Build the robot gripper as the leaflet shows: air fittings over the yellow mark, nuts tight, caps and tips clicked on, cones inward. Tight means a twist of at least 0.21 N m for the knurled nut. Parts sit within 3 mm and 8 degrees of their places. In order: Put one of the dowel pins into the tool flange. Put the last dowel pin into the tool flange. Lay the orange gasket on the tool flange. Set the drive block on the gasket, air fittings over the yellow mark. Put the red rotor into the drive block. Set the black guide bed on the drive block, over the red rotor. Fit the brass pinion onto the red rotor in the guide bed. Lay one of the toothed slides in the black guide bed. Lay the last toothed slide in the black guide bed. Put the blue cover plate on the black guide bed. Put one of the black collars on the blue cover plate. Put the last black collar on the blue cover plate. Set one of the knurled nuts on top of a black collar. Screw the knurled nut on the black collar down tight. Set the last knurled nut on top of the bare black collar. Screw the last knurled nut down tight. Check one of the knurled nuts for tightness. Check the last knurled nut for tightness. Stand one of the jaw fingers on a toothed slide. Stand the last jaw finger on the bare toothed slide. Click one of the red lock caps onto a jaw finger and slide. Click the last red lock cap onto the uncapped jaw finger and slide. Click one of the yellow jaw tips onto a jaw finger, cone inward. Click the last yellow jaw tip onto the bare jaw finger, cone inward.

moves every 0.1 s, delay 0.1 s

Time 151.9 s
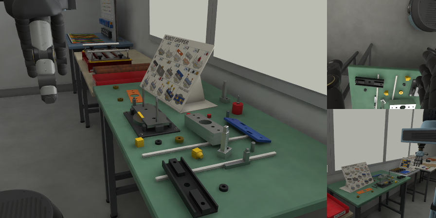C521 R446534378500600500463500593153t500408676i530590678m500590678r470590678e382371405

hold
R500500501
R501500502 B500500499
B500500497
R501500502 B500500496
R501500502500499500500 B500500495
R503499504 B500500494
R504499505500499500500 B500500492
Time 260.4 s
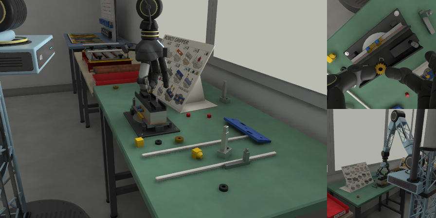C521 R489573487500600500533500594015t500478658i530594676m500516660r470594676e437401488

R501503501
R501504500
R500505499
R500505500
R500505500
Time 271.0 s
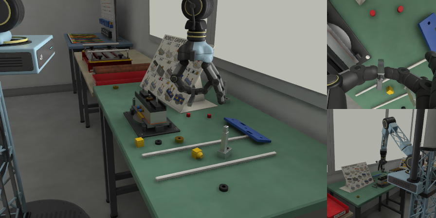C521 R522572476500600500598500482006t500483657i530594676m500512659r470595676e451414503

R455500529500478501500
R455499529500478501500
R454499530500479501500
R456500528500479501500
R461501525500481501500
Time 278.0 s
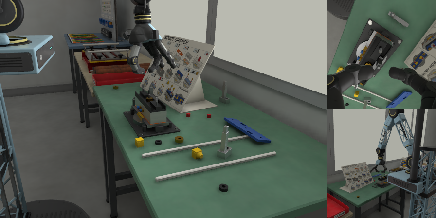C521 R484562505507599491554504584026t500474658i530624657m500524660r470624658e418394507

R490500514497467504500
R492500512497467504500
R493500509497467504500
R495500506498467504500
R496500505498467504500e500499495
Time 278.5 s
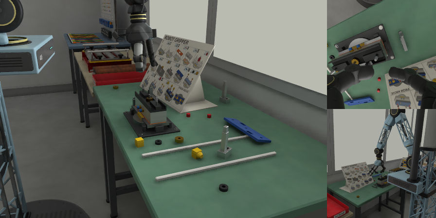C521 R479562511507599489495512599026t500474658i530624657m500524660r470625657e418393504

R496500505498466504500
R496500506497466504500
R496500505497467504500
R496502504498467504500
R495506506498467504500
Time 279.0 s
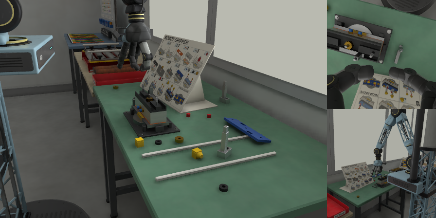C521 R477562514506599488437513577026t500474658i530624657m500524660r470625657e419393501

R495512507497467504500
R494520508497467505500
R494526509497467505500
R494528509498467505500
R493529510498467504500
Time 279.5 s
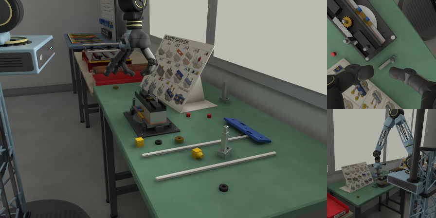C521 R475571518506599487404509526026t500474658i530624657m500524660r470625657e429399504

R492529510497467504500
R492528510497468504500
R494526509498472504500e519517519
R495523506499478503500e516516518
R497516504499487502500e510512514
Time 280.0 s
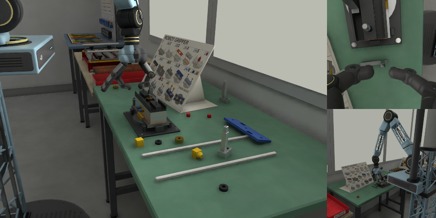C521 R471586523506599485405501470026t500474658i530624657m500524660r470625657e440408513

R499509501499494501500
R500503500
hold
hold
R499503500
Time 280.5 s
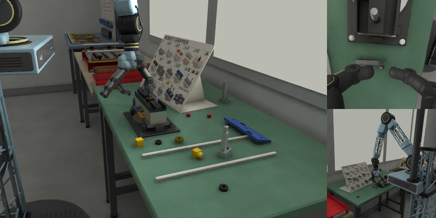C521 R470589524506599485408499462026t500474658i530624657m500524660r470625657e441410515

R499507500501499500500
R499514501501498499500
R499519501
R499520501
R500517500
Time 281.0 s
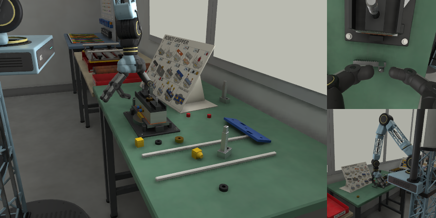C521 R470596524507599486408500460026t500474658i530624657m500524660r470625657e444415523

R500511499
R500506500
hold
hold
hold
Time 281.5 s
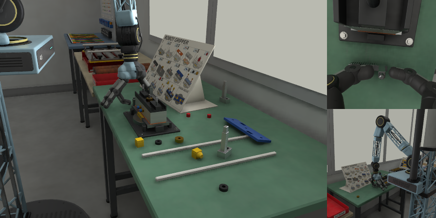C521 R470600524507599486408501460026t500474658i530624657m500524660r470625657e445418527

Rt500503500m500497500
Rt500505500m500495500
hold
Rt500504500m500495500
Rt500503500m500495500
Rt500503500m500495500
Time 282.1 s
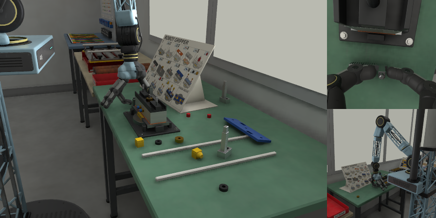C521 R470600524507599486408501460016t500479658i530624657m500518660r470625657e445418527

Rt500504499m500495500
Rt500504499m500501500
Rt500500499m500499499
Rt500502498i500498502m500494497r500497502
Rt500504497i500494505m500488494r500493506
Rt500507496i500493506m500486493r500492506
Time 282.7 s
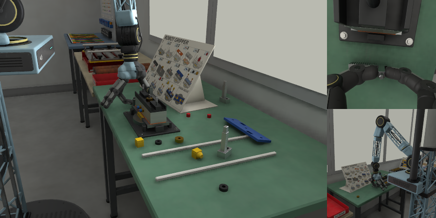C521 R470600524507599486408501460009t500482658i530623658m500514660r470623658e445418527

Ri500492506m500488494r500492506
R500498500t500508496i500492506m500488494r500492506
R500490500i500492506r500492505
R500480499i500492505r500492505
R500468499i500492505r500492505
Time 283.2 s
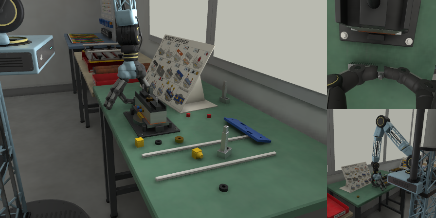C521 R470598524507599486408501460007t500482657i530611667m500512659r470610668e444414523

R499456499i500492505r500492504
R500448500i500492505r500492504
R500445500i500492504r500493504
R500450498501503500500
R501458496501508500500i500495502r500495503
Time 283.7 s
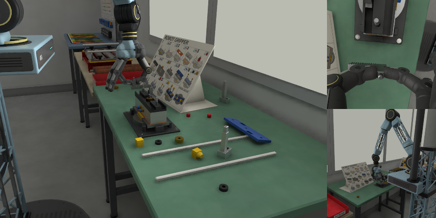C521 R470573524508599486408501461007t500483657i530599674m500512659r470599674e428398500

R503471491502516498500
R506485487504524497500
R507495484505530496500e490495497
R507499482505533496500
R507499482505534495500
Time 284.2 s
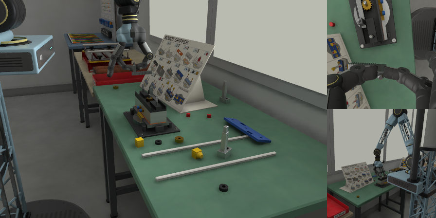C521 R472563519508599489401507492007t500483657i530596676m500512659r470595676e421393495

R507499481504534495500
R507499481504533496500
R506500483505533496500
R506500482505533496500
R506499482505533496500
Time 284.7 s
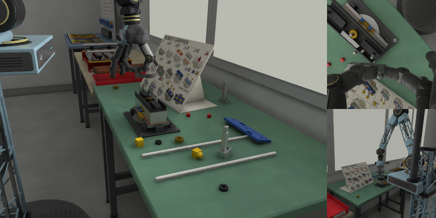C521 R476563509510599493419512557007t500483657i530596676m500512659r470595676e418392494

R506499483505533497500
R506500483505533497500
R506500485505533497500
R504499488505533498500
R503499491505533498500
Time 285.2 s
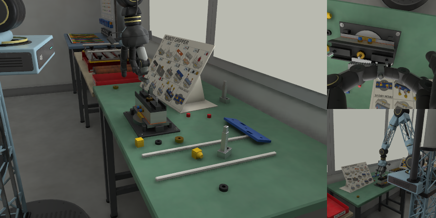C521 R479563501511599496462509592007t500483657i530596676m500512659r470595676e418392492

R503499493504534498500
R502500494504533499500
R502500495504533499500e500501508
R502500494504533499500e499501508
R502499494504534499500e499501507
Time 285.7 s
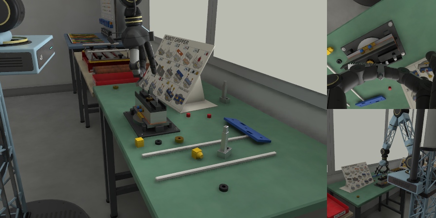C521 R480563497512599497522500597007t500483657i530596676m500512659r470595676e418392494

R502499493505534499500e500501506
R502499493505533499500e500501506
R502500494504533499500
R502500494504533499500
R503501493505533499500
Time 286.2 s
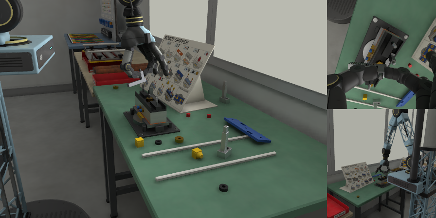C521 R481563494512599498575492566007t500483657i530596676m500512659r470595676e418392498

R503502491505534499500
R504503490505534500500
R504504490505533500500
R504506489506533500500
R505507487506533499500
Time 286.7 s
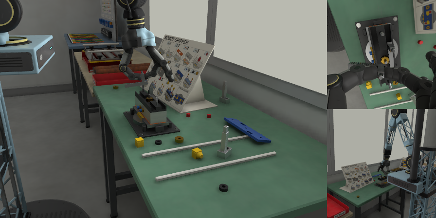C521 R483565489512599500599488504007t500483657i530596676m500512659r470595676e422394499

R505506487506533500500
R504505488506533500500
R504506489506533500500
R505506488506533500500
R505506488506534501500e512506502
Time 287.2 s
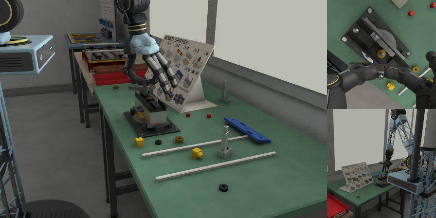C521 R486568482513599503583491445007t500483657i530596676m500512659r470595676e428397497

R505506488506533501500e512507503
R504507489506530501500
R503507490505526501500
R502506493503519501500
R501505497502510500500
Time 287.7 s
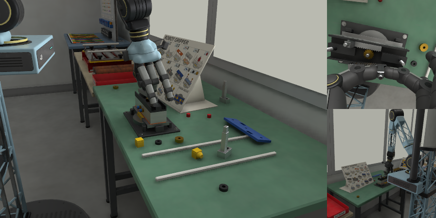C521 R488572476514599506542499409007t500483657i530596676m500512659r470595676e434400497

hold
R500501498500501500500
hold
hold
R500499500
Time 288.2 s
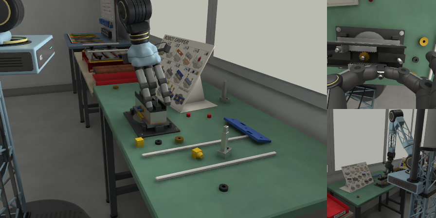C521 R488573476514599506536500407007t500483657i530596676m500512659r470595676e435400497

R499500500
R500501500501500499500
R500502500
R499503499
R499504500
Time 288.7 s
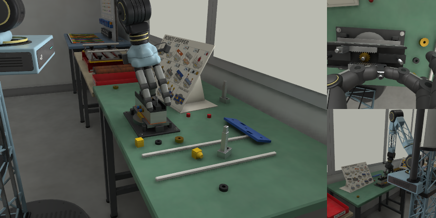C521 R488574476515599507536501407007t500483657i530596676m500512659r470595676e435400494

R500504500
R500505499500501499500
R500505500
R499505500
R500505500
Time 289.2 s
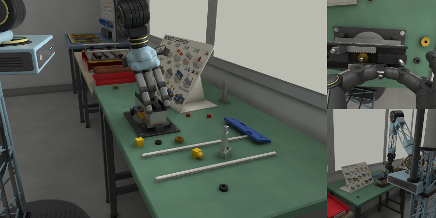C521 R488577476516599506536500407007t500483657i530596676m500512659r470595676e438402492

R500505500
R500505500
R500503500
hold
hold
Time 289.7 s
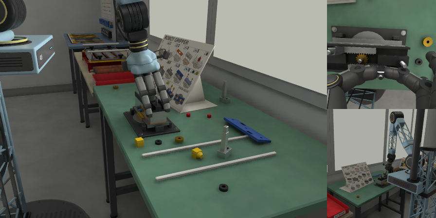C521 R488579476516599506536500407007t500483657i530596676m500512659r470595676e439403490

R500502500t500504499m500493497
Rt500499500m500499500
R500501500m500501500
R500500500t500499500
R500498500t500499500m500501500
R500494500t500499500
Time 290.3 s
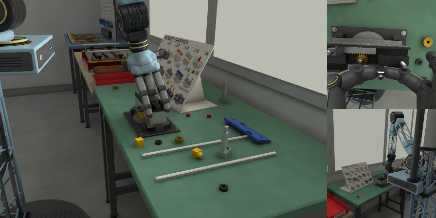C521 R488579476516599506536500407010t500481657i530596676m500514660r470595676e439403490

R500486500t500495500i500502499m500505500r500502499
R500479500t500494500i500515492m500507500r500515492
R499474500t500496500i500520489r500517491
R499473500500500501500t500500501i500519488m500503500r500516490
R500479500t500501500i500514489r500516489
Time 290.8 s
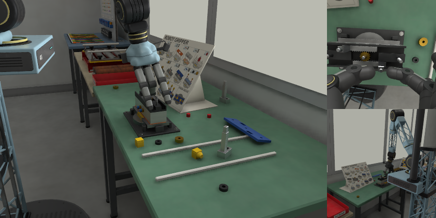C521 R488571476516598506536500407021t500476658i530608669m500520660r470607670e432399495

R501486500i500509492r500513490
Ri500506495
R500498500i500504497
Rr500502498
hold
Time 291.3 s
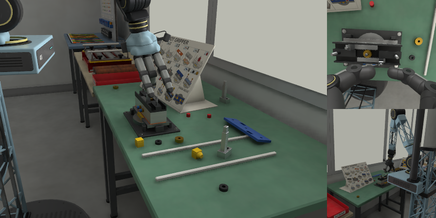C521 R488564476515599506536501407021t500477657i530625657m500521660r470624658e426396498

Rt500500501m500500501
Rt500492509m500508508
Rt500473519m500529518
Rt500447519m500547518
Rt500445510m500553509
Rt500457500
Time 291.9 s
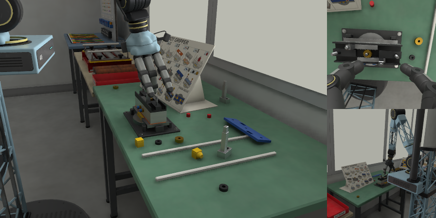C521 R488564476515599506536501407094t500441679i530625657m500559680r470625657e426396498

Rt500477496m500523497
Rt500489497
hold
R501500500t500500499m500498500
R503500500500498500500t500505500m500494500
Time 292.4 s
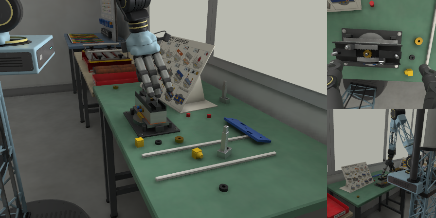C521 R488564476515599506536501407153t500408676i530625657m500590678r470625657e426396498

R508499499499495501500t500508500m500491500
R520497498498490502500t500509500m500490500
R532496498496484503500t500510500m500490500
R541495498495479504500t500509500m500490500e522517519
R546494497495477505500t500507500m500490500
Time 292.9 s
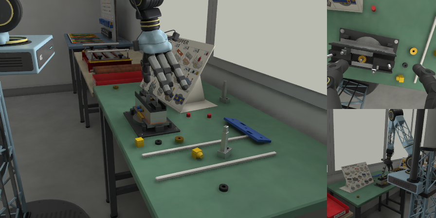C521 R498563475511599505552499415131t500421676i530625657m500575679r470625657e430398501

R549494497496475505500t500506499m500489499
R550496496496474505500t500506499m500489499
R551497496497474505500t500507500m500489500
R550498497497475506500t500508500m500489501
R550500497498475506500t500509500m500489501
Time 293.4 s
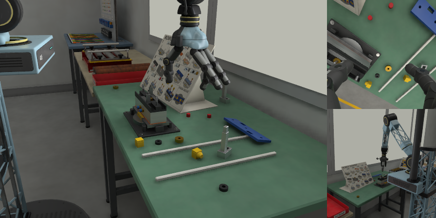C521 R526561473498600500587502451102t500432676i530625657m500557678r470625657e449413506

R550502497498475506500t500509500m500489500e534531498
R548506497499476505500t500509500m500489500e535534497
R546512498500476505500t500509500m500489500
R542519497500478506500t500509500m500488500
R540525497501480505500t500509500m500495500
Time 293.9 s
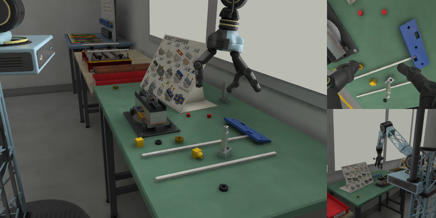C521 R550565471487599495599513493072t500444676i530625657m500540679r470625657e468431503

R538530497501481505500t500509500m500495500
R537533497501481505500t500510500m500497500
R536534498502482505500t500511500
R534533498502484504500t500512500
R528530498502486503500t500503499i500499501m500493498r500499501
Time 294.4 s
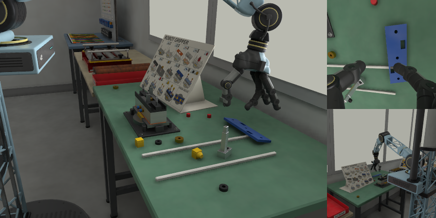C521 R569582470478597492594523526053t500458676i530625657m500535678r470625657e484458496

R522525499501489503500t500501500i500500499m500499500r500500501
R513517500501493501500t500503500i500500499m500501500
R506509499t500504499i500499500m500498499r500499501
R501502499t500508498i500496503m500490497r500496504
R500500500500500500500t500502500i500501500m500501500r500501499
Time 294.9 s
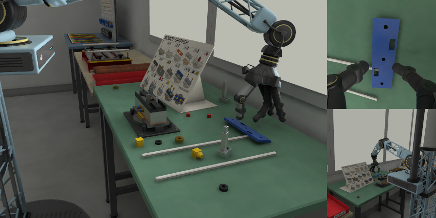C521 R575590469477597491590525537042t500464675i530623658m500529677r470623659e489471492

Ri500501500
Ri500502498
R500500500m500503501
R500504500i500501499
R499508500
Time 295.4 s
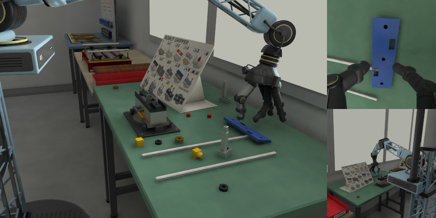C521 R575590470476597491589525537047t500464676i530624657m500534678r470625657e490471492

R499514500
R499518500
R499516500
R500508500
R500502500
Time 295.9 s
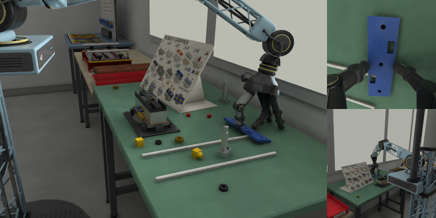C521 R575597469476597491589526537047t500464676i530625657m500534678r470625657e491475492

hold
hold
hold
Rt500502500m500498500
Rt500505500m500495500
Rm500495500
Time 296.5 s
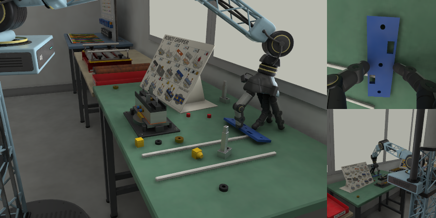C521 R575597469476597491589525537046t500464676i530625657m500533678r470625657e491475492

Rt500505500m500500499
Rt500505500m500501500
Rt500505500
Rt500505500
Rt500505500
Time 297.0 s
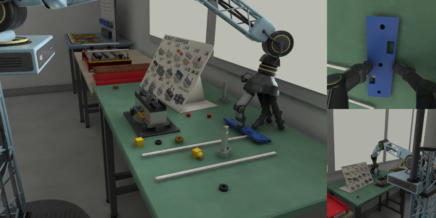C521 R575597469476597491589525537038t500471676i530625657m500533678r470625657e491475492

Rt500501500
Rt500505499i500498502m500491498r500498502
Rt500511496i500493506m500482495r500494505
Rt500515494i500493506m500475492r500493506
Ri500492506m500478493r500492506
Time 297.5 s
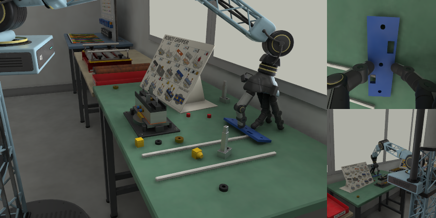C521 R575597469476597491589525537033t500473676i530620661m500529677r470620661e491475492

Ri500492506r500492506
Ri500492506r500492506
Ri500492506r500492506
R499501499499500501500
Ri500492505r500492505
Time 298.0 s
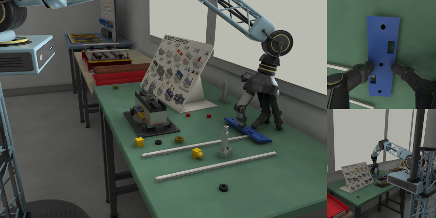C521 R575597470478597491590524537033t500474675i530615665m500530678r470615665e490475492

R498500499i500492505r500492505
R498496499i500492505r500492505
R498487499i500492505r500492505
R499475500i500492505r500492505
R500460500i500492505r500492505e494481505
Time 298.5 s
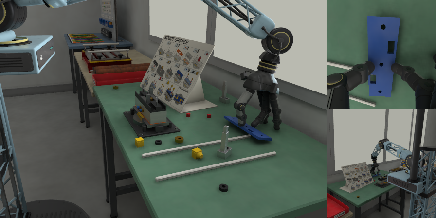C521 R575592469477597491590525537033t500474675i530605671m500530678r470605671e489471493

R500450500i500492504r500492504
R501444500
R499444500
R493449501i500497501r500497501
R486458503500500500500
